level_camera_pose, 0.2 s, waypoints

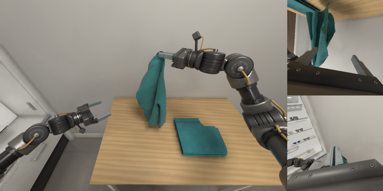R 84 209 517, -82 8 57, 57 0 82, 4. L -226 481 427, 75 17 63, -64 0 77, 110. Base. Head 0 42. Camera 778, 0 67 74, 100 0 0
R521552379418508557557500582004 L443620357575517563436500577110 B500500500 E500500

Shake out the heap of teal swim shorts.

R521552379418508557557500582000 E499501
